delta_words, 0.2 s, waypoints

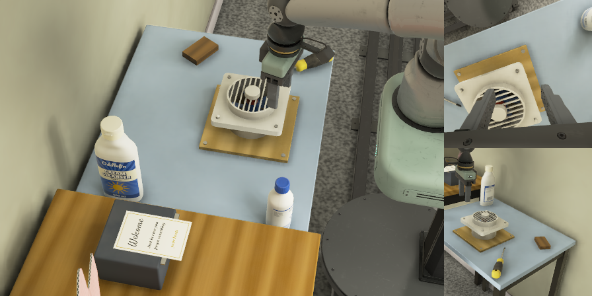R 122 1011 998, -1 100 0, -44 -1 -90, 60. Camera 1932, 0 77 64, 100 0 0

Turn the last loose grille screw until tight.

R up 2 tipaway 0
